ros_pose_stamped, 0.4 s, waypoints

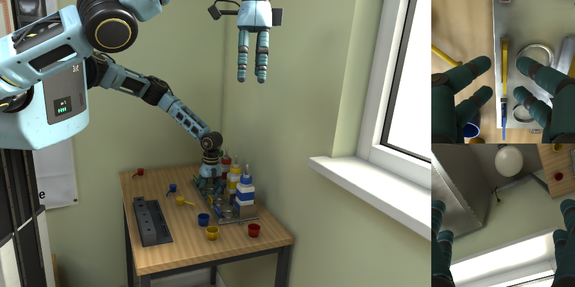R 577 -114 581, 0 0 -100, 0 100 0, 112, tips 19 -66 131, 19 66 131, -19 66 131, -19 -66 131. L 463 365 55, -1 -1 -100, 91 40 -1, 24, tips 19 21 131, 19 -20 132, -19 -20 131, -19 20 131. Base. Camera 553 -787 642, -6 95 -31, 100 7 4
right_pose: {position: {x: 0.5769, y: -0.1135, z: 0.5810}, orientation: {x: 0.000, y: -1.000, z: 0.001, w: 0.001}}
right_gripper: {position: 0.1117}
right_thumb: {thumb_x: 0.0186, thumb_y: -0.0659, thumb_z: 0.1312}
right_index: {index_x: 0.0186, index_y: 0.0657, index_z: 0.1312}
right_middle: {middle_x: -0.0186, middle_y: 0.0657, middle_z: 0.1312}
right_ring: {ring_x: -0.0186, ring_y: -0.0657, ring_z: 0.1312}
left_pose: {position: {x: 0.4634, y: 0.3647, z: 0.0554}, orientation: {x: 0.546, y: 0.838, z: -0.007, w: 0.000}}
left_gripper: {position: 0.0242}
left_thumb: {thumb_x: 0.0185, thumb_y: 0.0206, thumb_z: 0.1311}
left_index: {index_x: 0.0186, index_y: -0.0199, index_z: 0.1315}
left_middle: {middle_x: -0.0186, middle_y: -0.0196, middle_z: 0.1313}
left_ring: {ring_x: -0.0186, ring_y: 0.0196, ring_z: 0.1309}
base: {forward: 0.0000, left: 0.0000, turn_left: 0.000}

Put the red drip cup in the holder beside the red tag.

right_pose: {position: {x: 0.5765, y: -0.1140, z: 0.5809}, orientation: {x: 0.000, y: -1.000, z: 0.001, w: 0.001}}
left_pose: {position: {x: 0.4942, y: 0.2638, z: 0.0853}, orientation: {x: 0.364, y: 0.929, z: -0.027, w: 0.063}}
left_gripper: {position: 0.0419}
left_thumb: {thumb_x: 0.0185, thumb_y: 0.0292, thumb_z: 0.1309}
left_index: {index_x: 0.0186, index_y: -0.0294, index_z: 0.1313}
left_middle: {middle_x: -0.0186, middle_y: -0.0291, middle_z: 0.1311}
left_ring: {ring_x: -0.0186, ring_y: 0.0292, ring_z: 0.1307}
base: {forward: -0.0001, left: -0.0001, turn_left: 0.000}
